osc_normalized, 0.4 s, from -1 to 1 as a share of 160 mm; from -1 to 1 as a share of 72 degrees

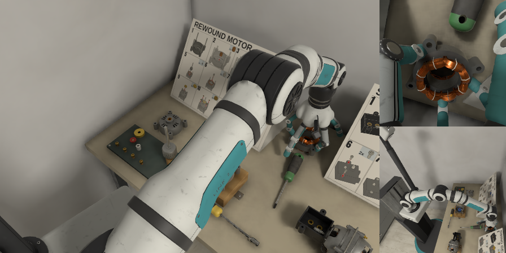R 741 150 37, 0 0 -100, 28 96 0, 79, tips 0 -47 146, 98 -32 140, 28 38 147, -28 39 146, -97 -31 141. Base. Camera 70 -178 817, 39 57 -73, 79 -61 -6

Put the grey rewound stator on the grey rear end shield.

[-0.015, -0.002, 0.252, 0.000, 0.000, 0.000, 0.20, 0.000, 0.000, 0.000, -0.032, 0.012, 0.016, 0.000, 0.000, 0.000, 0.000, 0.000, 0.000, 0.029, 0.009, 0.017, 0.000, 0.000, 0.000]
